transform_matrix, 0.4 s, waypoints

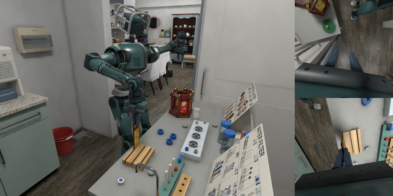R 485 -497 995, 0 0 -100, 98 20 0, 4. L 290 340 1183, 0 0 -100, -94 34 0, 36. Base. Camera 982 -1076 1436, -55 75 -37, 80 60 1
right matrix: -0.201 0.980 0.003 0.485 0.980 0.201 -0.004 -0.497 -0.004 0.002 -1.000 0.995; gripper: 0.004
left matrix: -0.342 -0.940 0.002 0.290 -0.940 0.342 0.000 0.340 -0.001 -0.002 -1.000 1.183; gripper: 0.036
base: 0.000 0.000 0.000

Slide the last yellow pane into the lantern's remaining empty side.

right matrix: -0.211 0.977 -0.002 0.484 0.977 0.211 -0.001 -0.488 -0.001 -0.002 -1.000 1.040; gripper: 0.000
left matrix: -0.343 -0.939 0.004 0.290 -0.939 0.343 -0.004 0.340 0.002 -0.005 -1.000 1.183
base: 0.001 0.000 0.001
